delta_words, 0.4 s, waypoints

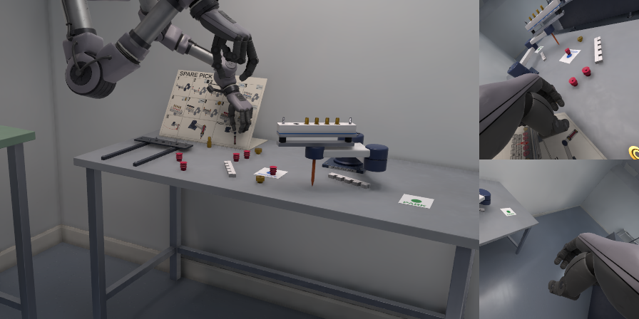R -9 155 1194, 1 100 0, 98 0 -21, 32, tips 15 23 124, 23 71 125, 5 71 125, -11 40 66, -27 37 59. L 10 480 2063, 0 100 1, -69 -1 73, 25, tips 15 -27 124, 22 -67 125, 5 -67 125, -11 -40 66, -27 -37 59. Base. Camera 564, 1 28 96, 100 -3 0

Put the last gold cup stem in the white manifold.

R left 1 down 1 open 1t500499500i500499500m500500500r500501499l500500500 L left 2 away 1 tipaway 0 close 1t500500500i500500500r500499500l500500499 B407493500
